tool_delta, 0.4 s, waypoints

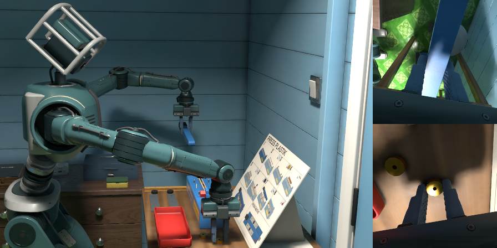R 110 657 1424, 0 100 0, 99 0 13, 23. L 5 505 2187, 0 100 -1, 99 0 12, 25. Base. Camera 1477, 0 21 98, 100 -2 0

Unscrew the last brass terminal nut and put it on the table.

R500500500500500500477 L500500499500500500475 B500500500
